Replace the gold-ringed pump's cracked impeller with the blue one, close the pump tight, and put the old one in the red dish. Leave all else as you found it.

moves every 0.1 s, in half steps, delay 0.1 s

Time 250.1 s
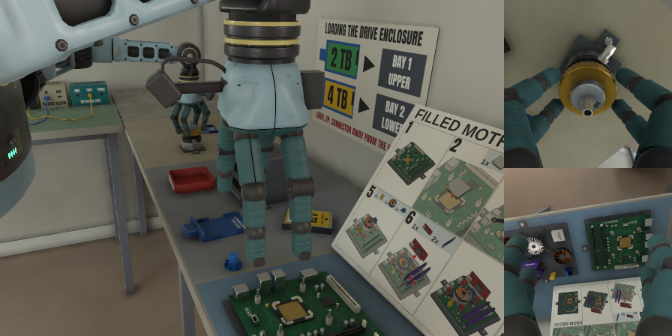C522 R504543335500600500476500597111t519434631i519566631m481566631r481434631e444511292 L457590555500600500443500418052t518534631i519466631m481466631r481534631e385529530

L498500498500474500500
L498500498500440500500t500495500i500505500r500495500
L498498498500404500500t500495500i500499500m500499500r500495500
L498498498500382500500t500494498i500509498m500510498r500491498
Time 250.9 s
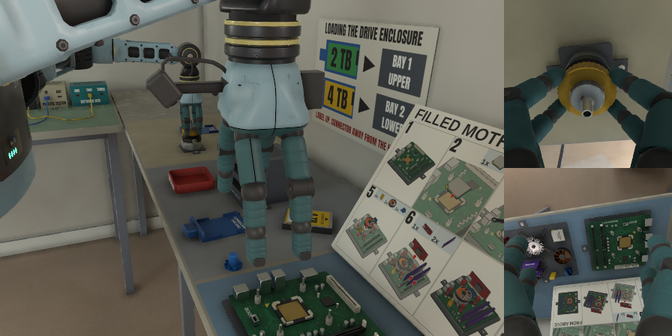C522 R504543335500600500476500597111t519434631i519566631m481566631r481434631e444511292 L457590555500600499537500407040t519527630i519471631m481471631r481528631e385530530

L498496498502368500500
L498498498500370500500
L498498498500370500500
L498496498500368500500
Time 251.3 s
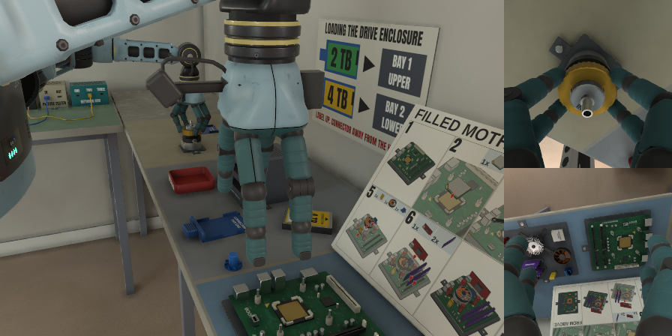C522 R504543335500600500476500597111t519434631i519566631m481566631r481434631e444511292 L457590555500600500592500460040t520527630i519471631m481471631r481528631e385529530

L498496498502368500500
L498496498500368500500
L498498496500370500500e502492498
L498496496500368500500
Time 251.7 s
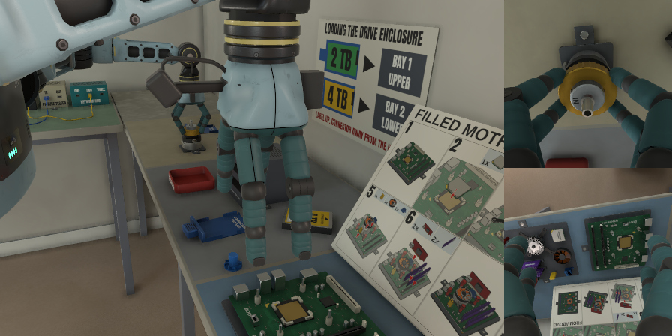C522 R504543335500600500476500597111t519434631i519566631m481566631r481434631e444511292 L457590555500600500593500538040t520527630i519471631m481471631r481528631e384530530

L498496496500368500500
L498496496500368500500
L498496496500370500500
L498496496500370502500
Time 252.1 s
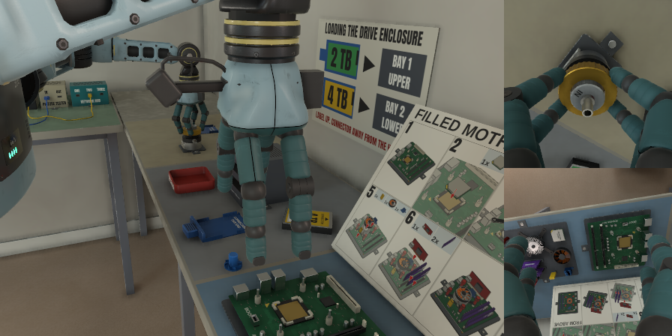C522 R504543335500600500476500597111t519434631i519566631m481566631r481434631e444511292 L457590555500600500547500588040t520527630i519471631m481471631r481528631e384529530

L498496496500370502500
L498496496500368500500
L498496496500368500500e506496500
L498498496500368500500
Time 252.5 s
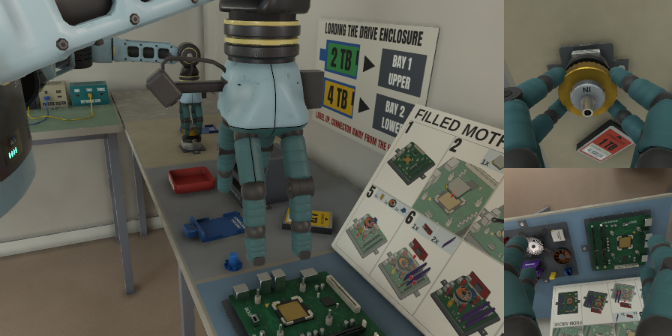C522 R504543335500600500476500597111t519434631i519566631m481566631r481434631e444511292 L457590555500600500471500596039t520527630i519472631m481471631r481528631e384530530

L498496496500376500500
L498498496500414500500
L498498496500454500500
hold
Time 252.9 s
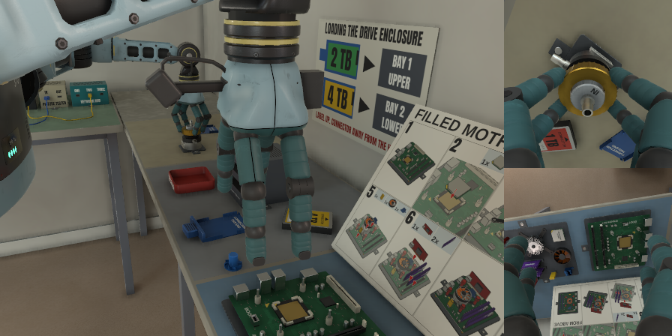C522 R503543335500600500476500597111t519434631i519566631m481566631r481434631e444511292 L457590555500600500415500553039t520527630i519472631m481471631r481528631e384529530

hold
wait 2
L500498498500504500500t499486496i501523493m501523493r501477493
L500498498500508500500t500501500i500500499m500501500r500501500
L498498496500514500500t500502500i500498500m500498500r500502500
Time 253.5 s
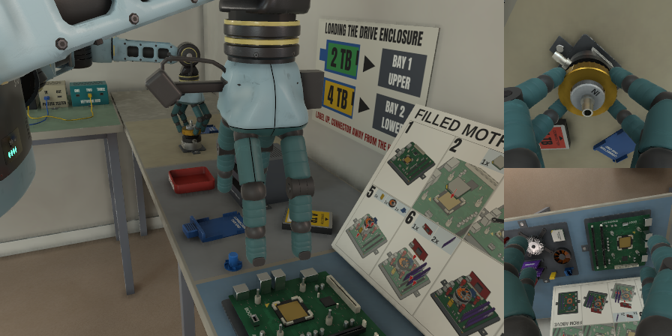C522 R503543335500600500476500597111t519434631i519566631m481566631r481434631e444511292 L457590555500600500412500547040t520527630i519471631m481471631r481528631e384529530

L498498498500524500500t500503500i500496500m500496500r500504500
L498498498500558500500t500503500i500496500m500496500
L498498498500592500500i500497500r500502500
L498498498500618500500t500502500e504494498
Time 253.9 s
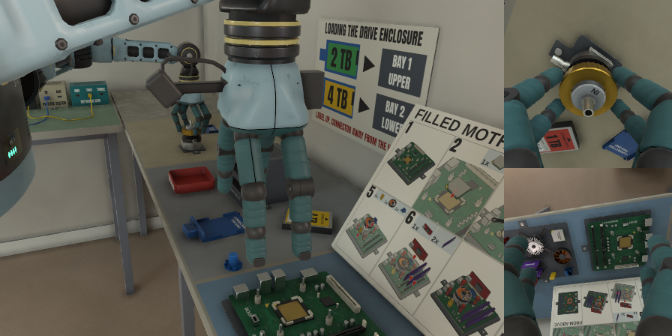C522 R504543335500600500476500597111t519434631i519566631m481566631r481434631e444511292 L457590555500600500417500556046t520531630i519468631m481468631r481532631e384529530

L498498498500628500500
L500498500500630500500
L498498500500630500500
L498498500500632500500
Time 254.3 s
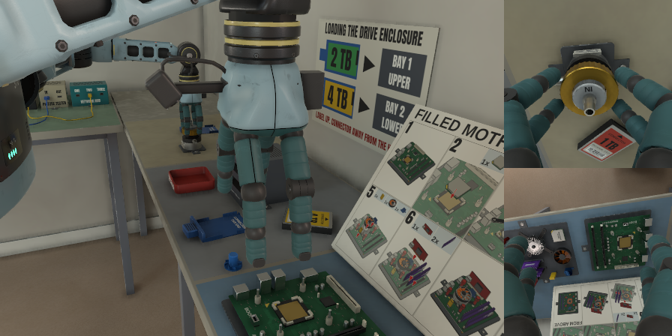C522 R504543335500600500476500597111t519434631i519566631m481566631r481434631e444511292 L457590554500600500471500596051t520533630i519466631m481466631r481534631e384529530

L498498500500632500500
L498498498500632500500t499501500
L498500498500630500500r500501500e502494498
L498500498500630498500t499501501
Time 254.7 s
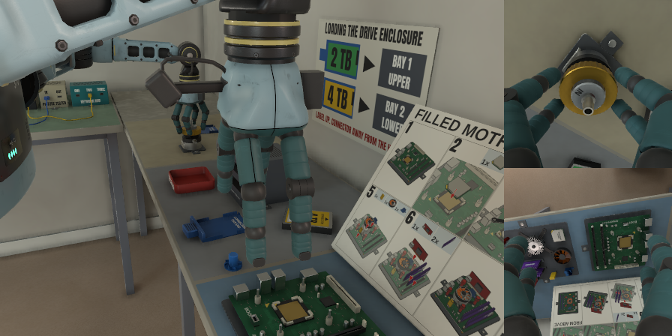C522 R504543335500600500476500597111t519434631i519566631m481566631r481434631e444511292 L457590555500600500548501588051t520533630i519466631m481466631r481534631e385530530

L498498500500630498500
L498498500500632498500
L498498500500632500500
L498498500500632500500
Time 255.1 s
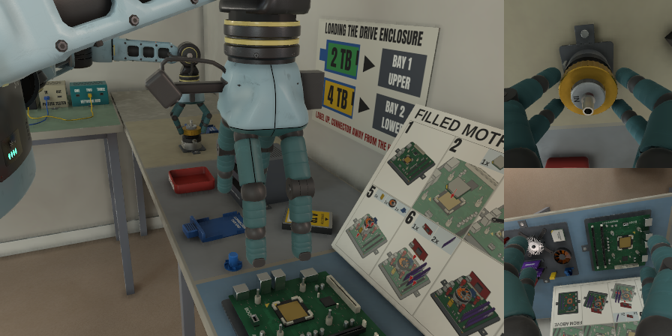C522 R504543335500600500476500597111t519434631i519566631m481566631r481434631e444511292 L457590555500600500596500528052t519534631i519466631m481466631r481534631e384529530

L498498498500630500500
L498498498500630498500
L498498498500630498500e504496500
L498500500500632500500
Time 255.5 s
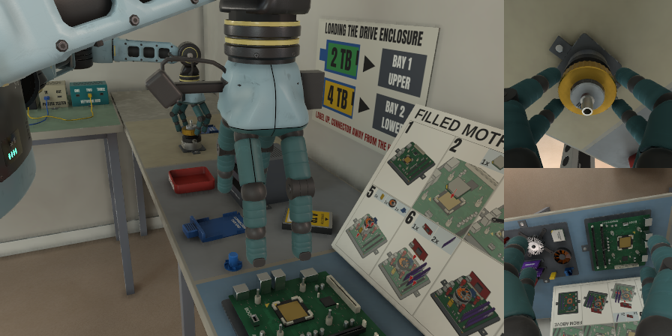C522 R504543335500600500476500597111t519434631i519566631m481566631r481434631e444511292 L457590555500600500582500443052t519534631i519466631m481466631r481534631e385530530

L498500500500632500500
L498498500500632500500
L498498498500630498500
L498498498500630498500
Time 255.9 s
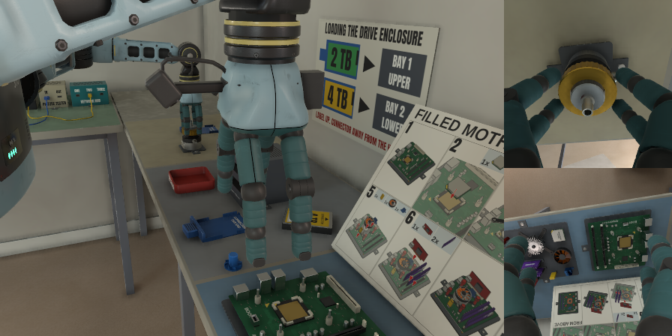C522 R504543335500600500476500597111t519434631i519566631m481566631r481434631e444511292 L457590555500600500517500401052t519534631i519466631m481466631r481534631e385530530

L498498498500624500500
L498498500500588500500
L498498500500546500500
L498500500
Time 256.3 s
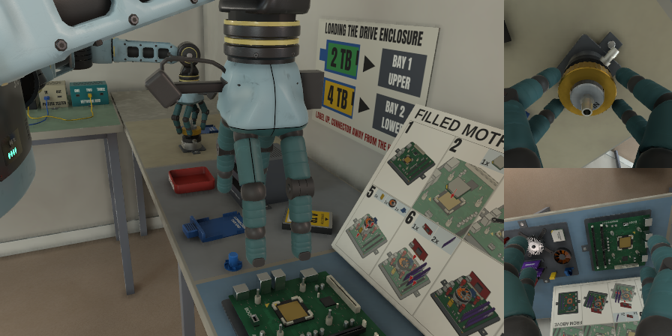C522 R503543335500600500476500597111t519434631i519566631m481566631r481434631e444511292 L457590555500600500448500414052t519534631i519466631m481466631r481534631e384530530

hold
hold
hold
L498498498500490500500t500495500i500505500m500505500r500495500e504490498
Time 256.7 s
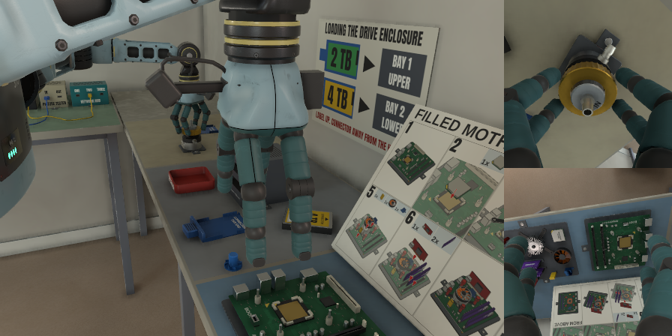C522 R504543335500600500476500597111t519434631i519566631m481566631r481434631e444511292 L457590555500600500443500418052t519534631i519466631m481466631r481534631e384530530

L498498498500474500500
L500498498500440500500t500495500
L498498498500404500500t500498500i500499500m500499500r500495500
L498498500500382500500t500494499i500509499m500510499r500491499
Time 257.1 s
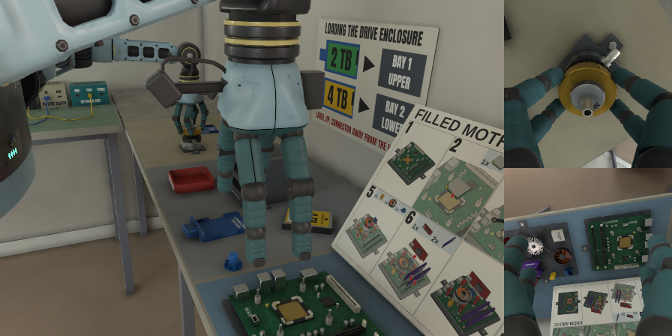C522 R504543335500600500476500597111t519434631i519566631m481566631r481434631e444511292 L457590555500600500456500410045t519530631i519469631m481468631r481531631e385529530

L498498500500372500500t500483495i500527492m500528492r500474492
L498498500500370500500t500473490i500542482m500543482r500461483
L498498498500368500500t500471488i500543479m500544478r500457479
L498498498500368500500
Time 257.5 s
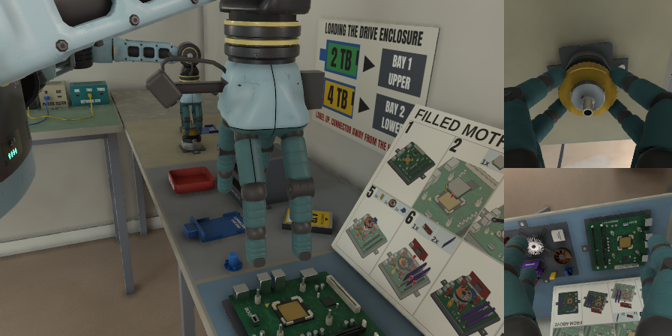C522 R504543335500600500476500597111t519434631i519566631m481566631r481434631e444511292 L457590555500600500536500407040t520527630i519472631m481471631r481529631e385530530

L498498498500368500500t499473489m500542479e502492498
L498496498500368500500t498474490i500541480m500541480r500459480
L498496498500370500500
L498496498502370500500
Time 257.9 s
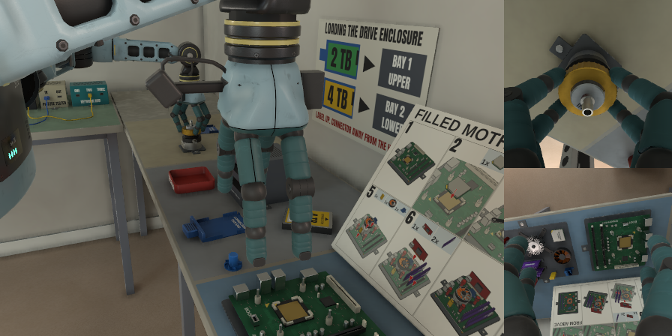C522 R504543335500600500476500597111t519434631i519566631m481566631r481434631e444511292 L457590555500600499592500461039t520527630i519472631m481471631r481528631e385529530

L498498498502370500500
L498498498500368500500
L498496498500368500500
L498496498500368500500
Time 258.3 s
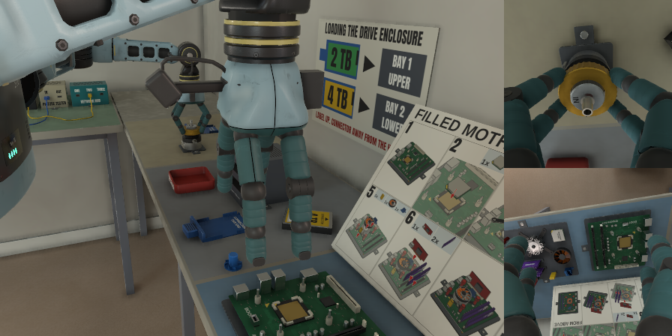C522 R503543335500600500476500597111t519434631i519566631m481566631r481434631e444511292 L457590555500600500596500528039t519527630i519472631m481471631r481528631e385529530

L498496498502368500500e504496500
L498498498502368500500
L498498498500370500500
L498498498500370500500
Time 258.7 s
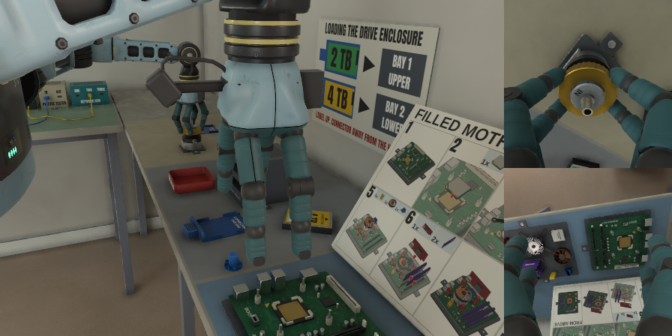C522 R504543335500600500476500597111t519434631i519566631m481566631r481434631e444511292 L457590555500600500538500592039t519527630i519472631m481471631r481528631e384529530

L498498498500368500500
L498496498500368500500e502494498
L500496498500368500500
L500496498500370500500
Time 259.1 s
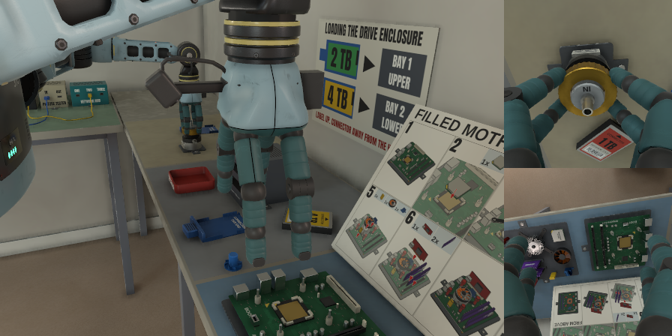C522 R503543335500600500476500597111t519434631i519566631m481566631r481434631e444511292 L457590555500600500471500596039t519527630i519472631m481471631r481528631e384529530

L500498498500376500500
L500498498500412500500
hold
hold
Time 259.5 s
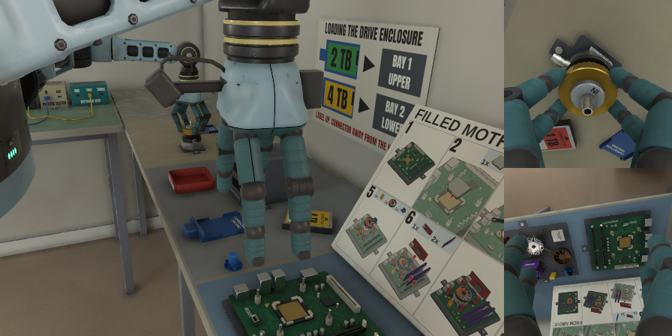C522 R503543335500600500476500597111t519434631i519566631m481566631r481434631e444511292 L457590555500600500413500550039t519527630i519472631m481471631r481528631e384529530

hold
hold
L500498498500504500500t499480494i501533487m501533487r501467487
L500498498500506500500t500493498i500512497m500512497r500488497
L500498498500512500500t500501500i500499500m500499500r500501500
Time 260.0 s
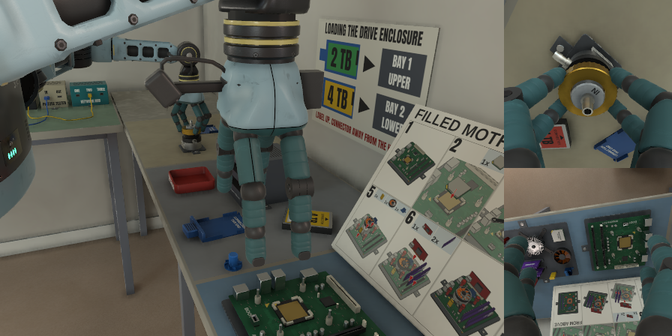C522 R503543335500600500476500597111t519434631i519566631m481566631r481434631e444511292 L457590555500600500412500547039t519527630i519472631m481471631r481528631e384529530

L498498498500524500500t500503500i500497500m500497500r500503500
L498498498500558500500t500504500i500495500m500495500r500504500
L498498498500594500500
L498498500500618500500
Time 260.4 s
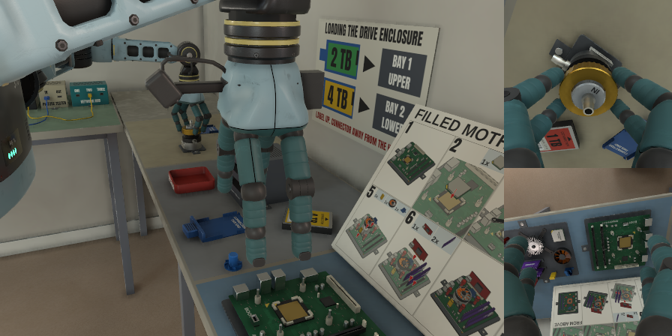C522 R504543335500600500476500597111t519434631i519566631m481566631r481434631e444511292 L457589555500600500420500560046t520531630i519469631m481468631r481532631e384529530

L498498500500628500500i500499500e504492498
L498498500500630500500t499501500
L498498498500630500500i500499500
L498498498500630500500t499501501
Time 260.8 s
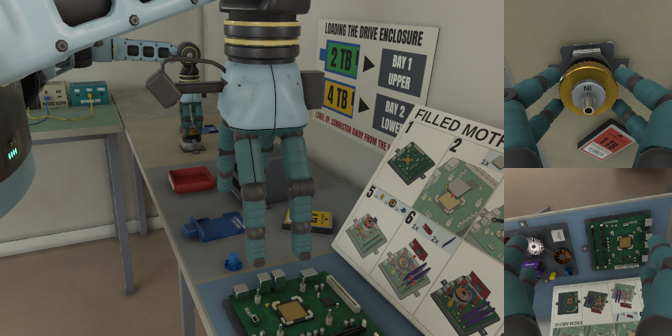C522 R504543335500600500476500597111t519434631i519566631m481566631r481434631e444511292 L457589555500600500481500598050t520533630i519466631m481466631r481534631e385529530

L498500498500632500500r500501500
L498498500500632500500
L498500500500632500500t500501500
L498498500500630498500
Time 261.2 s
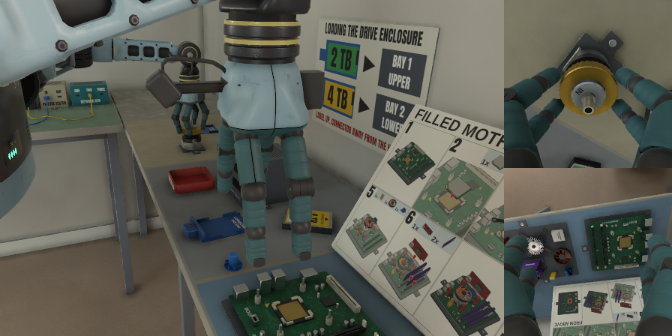C522 R504543335500600500476500597111t519434631i519566631m481566631r481434631e444511292 L457589555500600499548501588052t519534631i519466631m481466631r481534631e385529530

L498498498500630498500
L498498498500630498500e502496500
L498498498500632500500
L498498498500632500500
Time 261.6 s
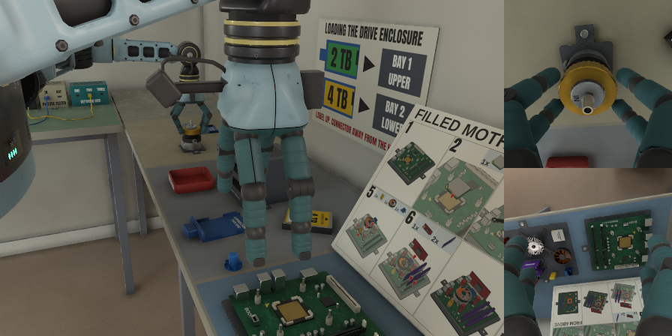C522 R504543335500600500476500597111t519434631i519566631m481566631r481434631e444511292 L457589555500600499598500519053t519535631i519466631m481466631r481534631e385530530

L498500500500632498500
L498500500500630498500
L498498500500630498500
L498498498500630500500
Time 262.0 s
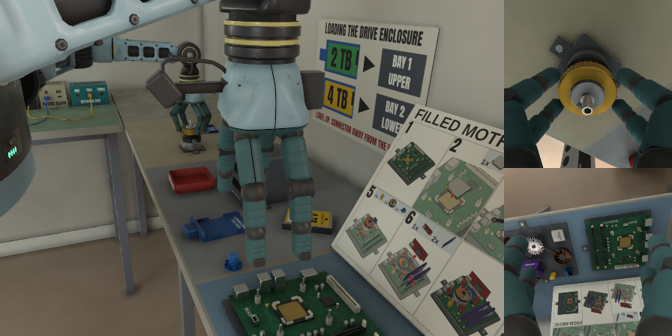C522 R504543335500600500476500597111t519434631i519566631m481566631r481434631e444511292 L457589555500600500587500451053t519535631i519466631m481466631r481534631e385530530

L498498498500632500500e502496498
L498498498500632500500
L498498500500632498500
L498498500500630500500
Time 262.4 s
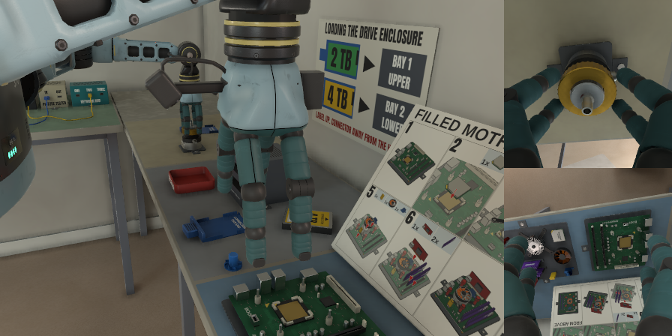C522 R504543335500600500476500597111t519434631i519566631m481566631r481434631e444511292 L457589555500600500517500401053t519535631i519466631m481466631r481534631e385529530

L498500500500624500500
L498500500500586500500
L498498498500546500500
hold
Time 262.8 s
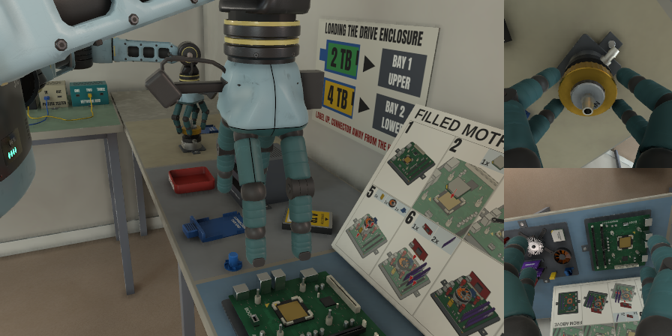C522 R504543335500600500476500597111t519434631i519566631m481566631r481434631e444511292 L457589555500600500448500414053t519535631i519466631m481466631r481534631e385530530

hold
hold
hold
L498500500500490500500t500495500i500505500m500505500r500495500
